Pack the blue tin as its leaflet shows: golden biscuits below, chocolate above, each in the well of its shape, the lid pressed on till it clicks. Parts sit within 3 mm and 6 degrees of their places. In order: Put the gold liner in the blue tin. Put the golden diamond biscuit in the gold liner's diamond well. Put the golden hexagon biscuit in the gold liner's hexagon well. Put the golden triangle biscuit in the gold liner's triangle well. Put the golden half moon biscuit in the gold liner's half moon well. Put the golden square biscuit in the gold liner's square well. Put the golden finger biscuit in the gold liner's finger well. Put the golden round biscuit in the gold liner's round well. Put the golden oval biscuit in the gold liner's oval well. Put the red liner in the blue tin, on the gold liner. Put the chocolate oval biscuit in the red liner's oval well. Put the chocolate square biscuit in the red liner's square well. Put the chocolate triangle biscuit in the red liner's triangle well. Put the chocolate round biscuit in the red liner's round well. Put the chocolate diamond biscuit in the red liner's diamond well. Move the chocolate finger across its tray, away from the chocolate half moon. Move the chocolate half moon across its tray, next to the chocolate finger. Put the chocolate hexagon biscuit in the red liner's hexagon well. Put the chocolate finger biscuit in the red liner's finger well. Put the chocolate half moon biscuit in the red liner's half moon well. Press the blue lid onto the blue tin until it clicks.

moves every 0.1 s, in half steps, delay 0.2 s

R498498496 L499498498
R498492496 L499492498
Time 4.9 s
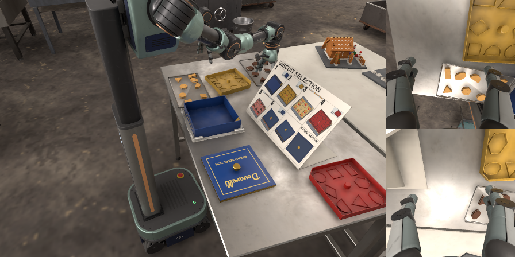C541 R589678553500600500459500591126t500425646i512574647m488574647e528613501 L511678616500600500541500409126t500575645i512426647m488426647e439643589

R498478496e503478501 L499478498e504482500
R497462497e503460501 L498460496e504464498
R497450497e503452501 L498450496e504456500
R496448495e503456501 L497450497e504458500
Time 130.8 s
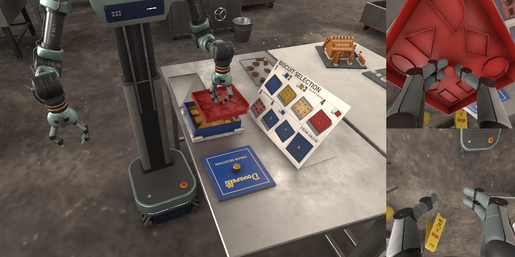C541 R387664419500600500593500536050t500466645i512533646m488533646e350625487 L525674493500600500588500452012t500515645i512487646m488484647e506630569

R499530503e499534498 L499528503e502534499
R498518501e499520498 L500516500e499520498
hold
R501498502
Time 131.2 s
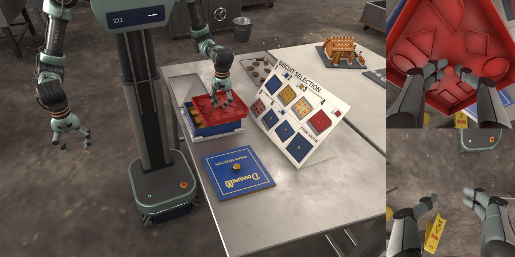C541 R387671420500600500593500536050t500466645i512533646m488533646e350632487 L525681494500600500588500452012t500515645i512487647m488484647e506637569

hold
hold
L482504518499504498500
L464510532498506496500
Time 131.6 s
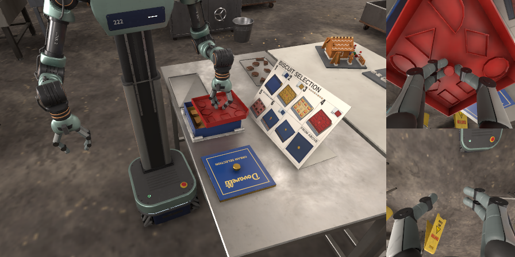C541 R387672420500600500593500536050t500466645i512533646m488533646e350633487 L525682493500600500588500452012t500515645i512487647m488484647e506638569

L457516537498506494500
R497498503 L459520537498506494500
L475520523498504496500
L492518508
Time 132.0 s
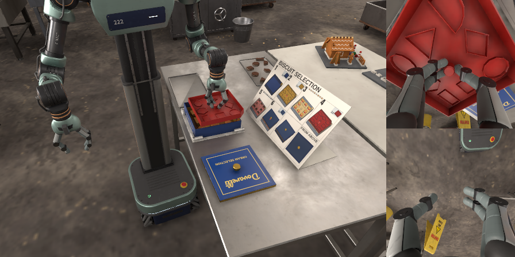C541 R387672420500600500593500536050t500466645i512533646m488533646e350633487 L519684498502600499586498449012t500515645i512487647m488484647e496637575

L501516502
L501512502
L496508506
L490504508
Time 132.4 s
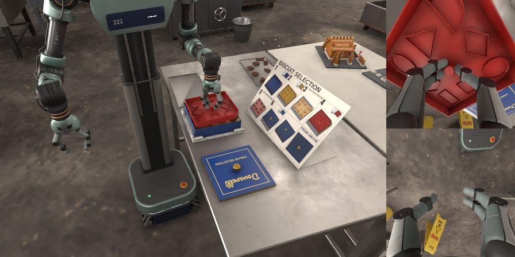C541 R387672420500600500593500536050t500466645i512533646m488533646e350633487 L516688501504600498585496448012t500515645i512487647m488484647e489636577

L493506505501500502500
L499510503502500506500
L503514501503500507500
L504516500503500507500
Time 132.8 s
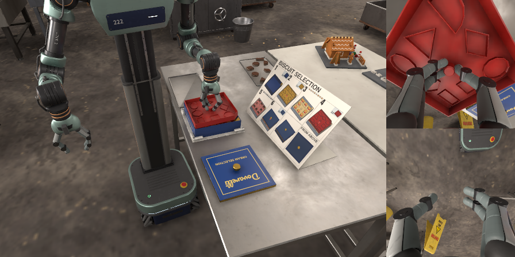C541 R387672420500600500593500536050t500466645i512533646m488533646e350633487 L515690502503600499585496448012t500515645i512487647m488484647e487636578

L504516500502500506500
L504514500502500504500
L503512501
L501508502
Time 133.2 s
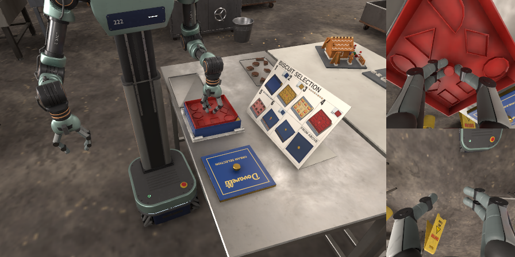C541 R387672420500600500593500536050t500466645i512533646m488533646e350633487 L515694501498600501585502448012t500515645i512487647m488484647e492637576

L501504502
hold
hold
hold
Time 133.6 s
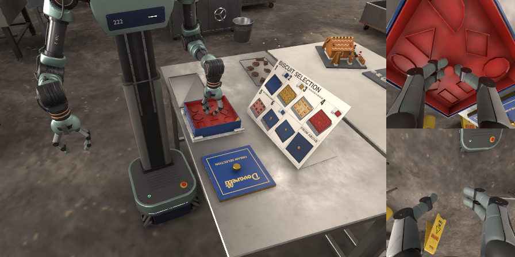C541 R387672420500600500593500536050t500466645i512533646m488533646e350633487 L516696501498600502585503448012t500515645i512487647m488484647e493637576

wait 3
L503500503
hold
L501498502
Lt500494498i500503499m500510496
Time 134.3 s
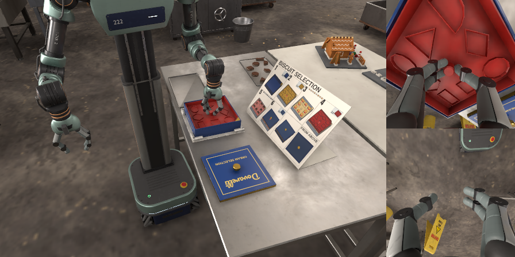C541 R387672420500600500593500536050t500466645i512533646m488533646e350633487 L516696501498600501585503448012t500515645i512487647m488484647e493637576

hold
L502502504501500502500
L502504504502500504500
L502504504
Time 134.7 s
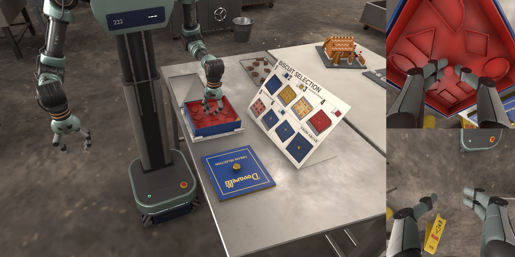C541 R387672420500600500593500536050t500466645i512533646m488533646e350633487 L516696501498600501585503448012t500515645i512487647m488484647e493637576

L502504504t500495498i500502499m500508497
Lt500498499i500501499m500503499
Lt500501500i500499500m500499500
Lt500502500i500498500m500498500
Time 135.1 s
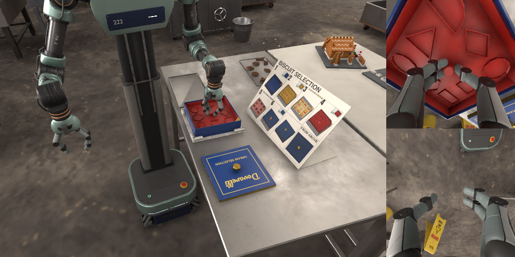C541 R387672420500600500593500536050t500466645i512533646m488533646e350633487 L516697501496600502585504448012t500515645i512487647m488484647e494637576

Lt500503500i500496500m500497500
Lt500505500i500495500m500496500
Lt500511500i500490500m500491499
Lt500512500m500494499
Lt500511500
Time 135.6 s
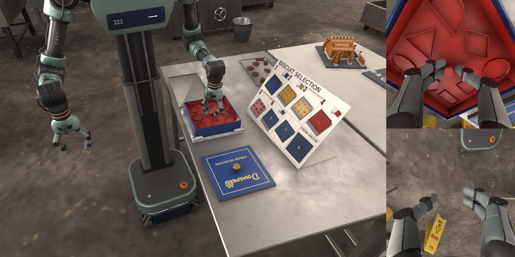C541 R387672420500600500593500536050t500466645i512533646m488533646e350633487 L516697502496600502585505448020t500518645i512482646m488480647e494637576

Lm500499500
L499498503
L499486503t500502501
L501472502t500498501
